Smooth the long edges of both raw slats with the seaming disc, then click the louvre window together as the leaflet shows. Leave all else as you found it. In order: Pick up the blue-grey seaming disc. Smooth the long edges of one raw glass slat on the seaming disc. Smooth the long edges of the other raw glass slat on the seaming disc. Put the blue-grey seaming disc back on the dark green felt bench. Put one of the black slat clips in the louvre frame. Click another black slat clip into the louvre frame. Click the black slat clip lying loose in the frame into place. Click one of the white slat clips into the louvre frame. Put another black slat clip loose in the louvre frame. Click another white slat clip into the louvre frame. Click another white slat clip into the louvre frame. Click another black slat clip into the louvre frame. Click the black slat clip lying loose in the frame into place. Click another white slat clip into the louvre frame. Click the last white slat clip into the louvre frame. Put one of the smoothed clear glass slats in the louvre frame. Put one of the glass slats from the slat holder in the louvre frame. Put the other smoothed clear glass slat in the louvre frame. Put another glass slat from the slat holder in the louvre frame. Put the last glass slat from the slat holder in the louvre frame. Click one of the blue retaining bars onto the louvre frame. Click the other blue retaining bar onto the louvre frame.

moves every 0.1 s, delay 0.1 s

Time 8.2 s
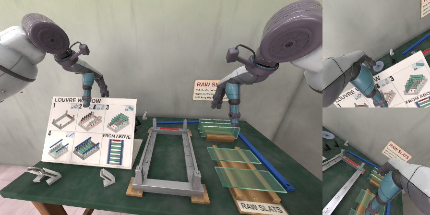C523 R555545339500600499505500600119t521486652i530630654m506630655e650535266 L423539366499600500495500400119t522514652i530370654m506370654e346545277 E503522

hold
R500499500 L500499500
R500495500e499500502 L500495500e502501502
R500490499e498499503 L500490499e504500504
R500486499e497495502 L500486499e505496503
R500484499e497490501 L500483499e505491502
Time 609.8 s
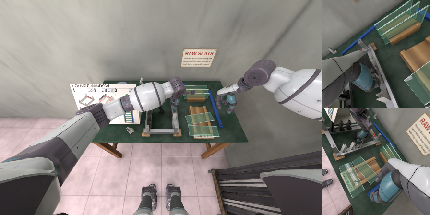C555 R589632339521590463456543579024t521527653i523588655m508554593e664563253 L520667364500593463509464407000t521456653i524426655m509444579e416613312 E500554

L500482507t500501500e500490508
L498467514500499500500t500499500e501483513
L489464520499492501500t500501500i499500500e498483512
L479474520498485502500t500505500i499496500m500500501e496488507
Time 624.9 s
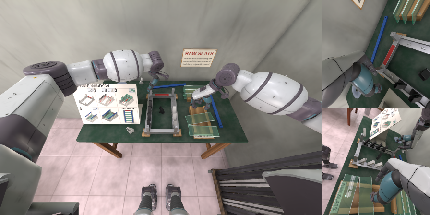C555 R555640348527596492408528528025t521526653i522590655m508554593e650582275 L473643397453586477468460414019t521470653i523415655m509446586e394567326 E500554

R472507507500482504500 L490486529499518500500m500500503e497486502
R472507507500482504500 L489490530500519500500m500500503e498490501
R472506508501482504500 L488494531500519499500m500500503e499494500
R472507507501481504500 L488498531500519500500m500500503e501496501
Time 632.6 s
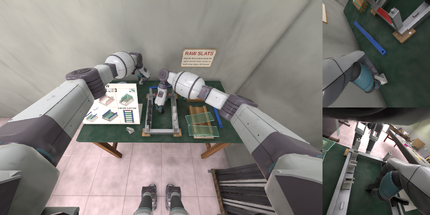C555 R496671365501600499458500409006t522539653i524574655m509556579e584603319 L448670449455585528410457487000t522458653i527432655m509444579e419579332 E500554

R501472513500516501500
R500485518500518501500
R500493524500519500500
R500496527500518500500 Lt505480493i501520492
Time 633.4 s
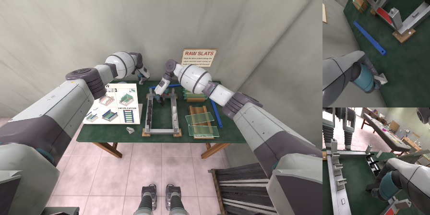C555 R495661382500600498420499440006t522539653i524574655m509556579e586600320 L448670449455585528410457487000t522459653i525432655m509444579e419579332 E500554

R486496522501518500500
R480494517501518500500
R476493511501518500500
R474493507501518500500
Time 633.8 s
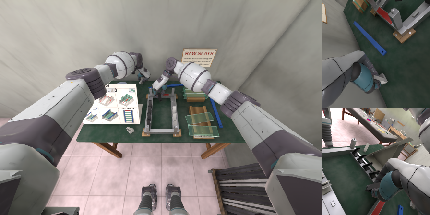C555 R489659390500600498407500463006t522539653i524574655m509556579e583600321 L448670449455585528411457487000t522459653i525432655m509444579e419579332 E500554

R473494503501518501500
R472496501501518501500e500504498
R474505499501517501500
R477513499501515500500
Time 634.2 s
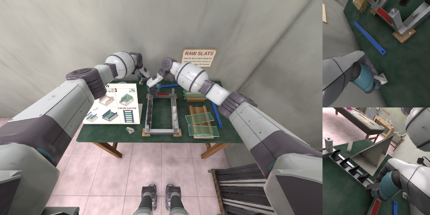C555 R478657391500600499401500488006t522539653i524574655m509556579e582602320 L448670449455585528411457487000t522459653i525432655m509444579e419579332 E500554

R485513499501510500500
hold
hold
hold
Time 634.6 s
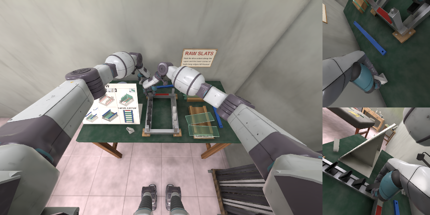C555 R474660391500600499400500500006t522539653i524574655m509556579e581604319 L448670449455585528410457487000t522459653i525432655m509444579e419579331 E500554

hold
hold
hold
R500501499
hold
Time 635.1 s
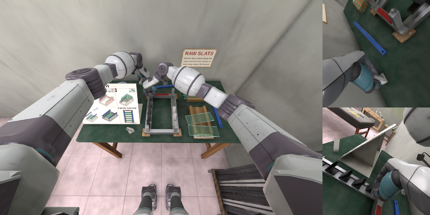C555 R474660391500600500400500499006t522539653i524574655m509556579e581604319 L448670449455585528410457487000t522459653i525432655m509444579e419579331 E500554

hold
hold
R499506501500502501500
R499512502499503502500
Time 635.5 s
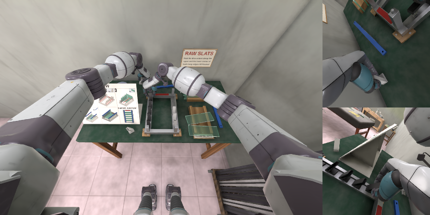C555 R474661391500600500400500499006t522539653i524574655m509556579e581604319 L448670449455585528411457487000t522459653i525432655m509444579e419579331 E500554

R499515501
R499511501500501501500
R500509500
R501508500
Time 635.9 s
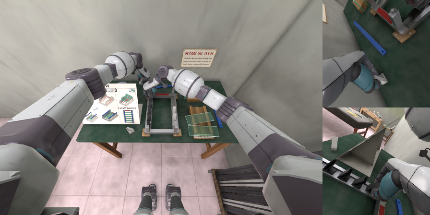C555 R473666391498600499400498502006t522539653i524574655m509556579e580607317 L448670449455585528411457487000t522459653i525432655m509444579e419579331 E500554

R501505500
hold
hold
hold
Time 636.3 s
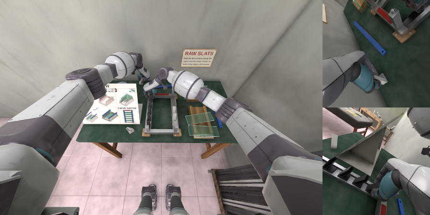C555 R473667391498600499400498502006t522539653i524574655m509556579e580608317 L448670449455585528411457487000t522459653i525432655m509444579e419579332 E500554

R500503500
R500506500
R500508500
R500510500
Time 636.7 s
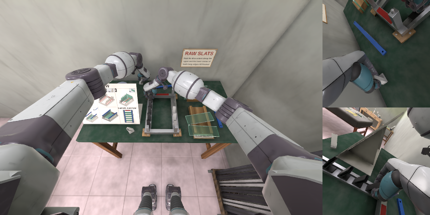C555 R473668391498600499400498502006t522539653i524574655m509556579e580608317 L448670449455585528411457487000t522459653i525432655m509444579e419579332 E500554

R500510499
R500509499
R500505500
R500502500
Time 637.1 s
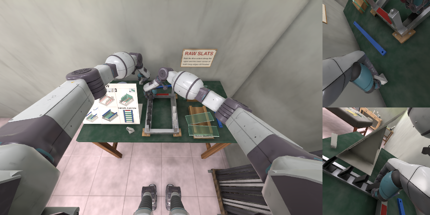C555 R473668392498600499400498502006t522539653i524574655m509556579e580608317 L448670449455585528411457487000t522459653i525432655m509444579e419579332 E500554

R500499500
R500497500
R500497500
hold
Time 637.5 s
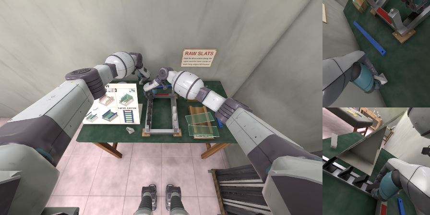C555 R473668391498600499400498502006t521538653i524574655m509556579e580608317 L448670448455585528410457487001t522459653i525432655m509444579e418579331 E500554

Rt504521494
hold
Rt503516495i502485495 Lt506479493i503519492
Rt501505499i501495499
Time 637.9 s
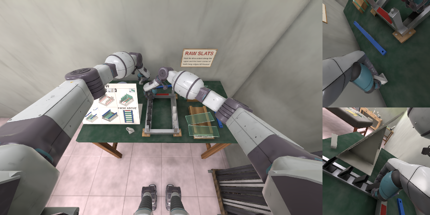C555 R473668391498600499400498502006t522539653i524574655m509556579e580608317 L448670448455585528410457487001t522459653i525432655m509444579e419579331 E500554

R500500499t500499500i500501500
hold
R500497499 L502498498
R500481500t500500499i500500499 L508484492500495500500
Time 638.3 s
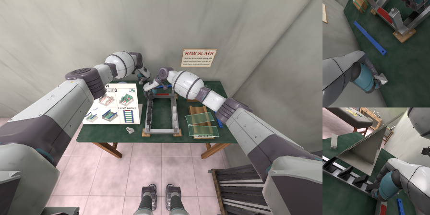C555 R473667391498600499400498502010t521536653i524576655m509556579e580608317 L448669449455585528410457487001t524459653i525432655m509444579e418579331 E500554

R503464500t500498500i499503500e510484507 L516467485500489500500
R512456495t500494500i499508500m500499503e521481504 L523460478500484500500
R524462487t500495500m500498505 L528464473500482500500t503479493
R538476480t500498500m500499509 L531471470499481500500
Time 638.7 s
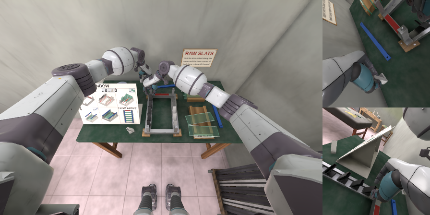C555 R476653390498600500400498502015t521533653i523582655m509555580e589602318 L455657443451585521414457473001t524459653i525432655m509444579e408571331 E500554

R548485478i500501500m500501506 L532470472500480500500
R552491476m500500504 L532471472500480499500
R552493475m500500503 L533477469499480499500e499485503
R552494475m500500503 L534482467499480500500
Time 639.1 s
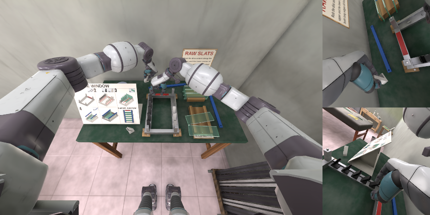C555 R492647382498600500400498503017t521532653i523584655m509555588e602601312 L466647431447585509423457452000t523459653i525431655m509444579e404567330 E500554

R552493475m500500503e546489472 L536487466500481500500
R553494475m500500503 L537495465499481500500
R553494475 L537498465499480500500
R552493476 L537500466499480500500
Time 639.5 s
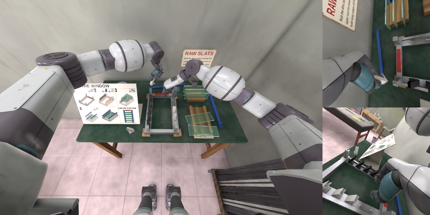C555 R516643371498600500400498502017t521532653i523584655m509554592e626596296 L482642415448585493441458431000t523459653i525431655m509444579e408564333 E500554

R552493475m500500501 L537502465500481500500e521503505
R552493475 L536505465500481500500e522505505
R552493475 L536508465500480501500e525508504
R552494475 L535514465499480501500e526514503
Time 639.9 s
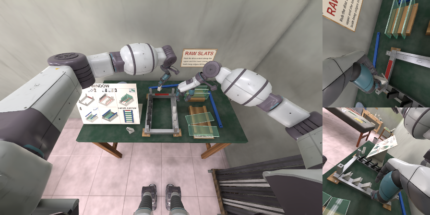C555 R537640361498600500400498502017t521532653i523584655m509554593e642590282 L497643401452585479462459417000t523459653i525431655m509444579e416566335 E500554

R553493476 L535516466499481500500e527515502
R553493475 L534518467500481500500
R552493475 L532521468500481500500
R551494475 L528529472500483500500
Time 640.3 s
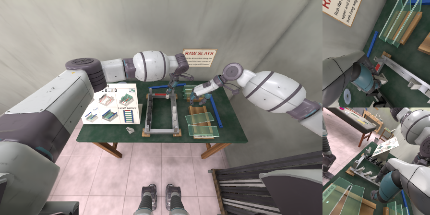C555 R555637353498600500400498502017t521532653i523584655m509554593e652582269 L510648388458585468483458411000t523459653i525431655m509444579e424571335 E500554

R552493476 L522534478500486500500
R552493475e522462462 L512525487500492501500
R548492477
R531495485
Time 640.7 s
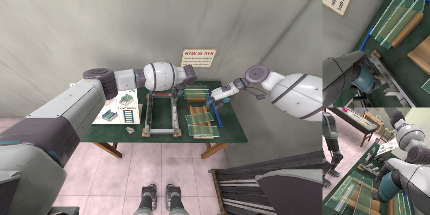C555 R576634343498600499400498502017t521532653i523584655m509554593e663569253 L519660378465585461501458409000t523459653i525431655m509444579e433581333 E500554

L500500500
hold
hold
R500500501
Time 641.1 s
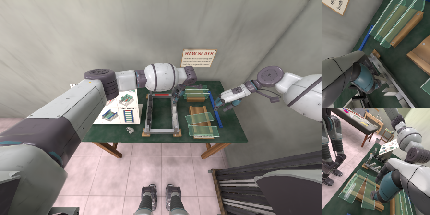C555 R585633339498600499400498502017t521532653i523584655m509554593e666562247 L520660379465585461502459409000t523459653i525431655m509444579e433581333 E500554

hold
R501499499 L500499498
L500499498
Le500496501
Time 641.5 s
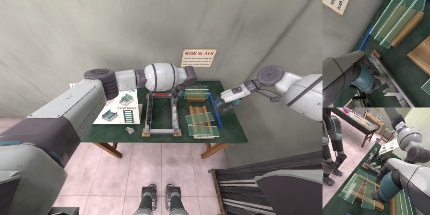C555 R585632339498600499400498502017t521532653i523584655m509554593e666562247 L520660378465585461501459409000t523459653i525431655m509444579e433581333 E500554

hold
hold
hold
L500505501502499500500t502479493
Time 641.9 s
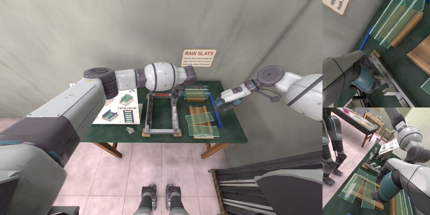C555 R585633339498600499400498502017t521532653i523584655m509554593e666563247 L520660378465585461501458409000t523459653i525431655m509444579e433580334 E500554

L500510502504498500500
L500513501
L500511501502499500500
L500509501
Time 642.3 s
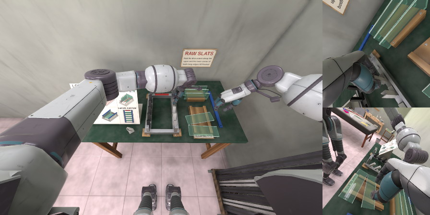C555 R585633339498600499400498502017t521532653i523584655m509554593e666562247 L520664379465586463503462408000t522458653i525431655m509444579e434582333 E500554

L500509500
hold
hold
hold
